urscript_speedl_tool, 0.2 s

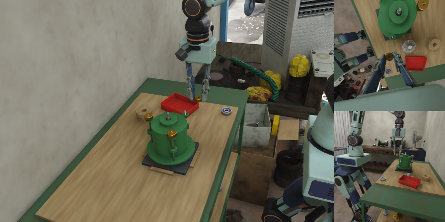R 67 489 790, 0 100 -1, -92 0 40, 26. Base. Camera 683, -4 57 82, 100 7 0

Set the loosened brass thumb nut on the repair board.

speedl(in_tool([-0.064, -0.024, 0.198, 0.00, 0.01, 2.01]), a=5)
rq_move(231)
set_base([0.000, 0.000, 0.00])
